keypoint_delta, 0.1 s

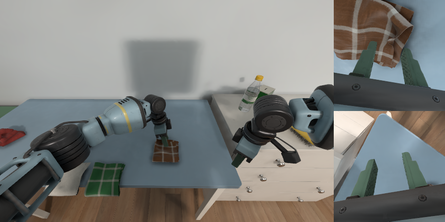R 249 407 229, -1 100 0, -70 -1 -71, 40. L -5 507 379, 22 97 -14, 2 14 99, 40. Base. Head 0 40. Camera 1340, 0 64 77, 100 0 0

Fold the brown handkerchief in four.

R500500500 L506498500489500512491505511 B500500500
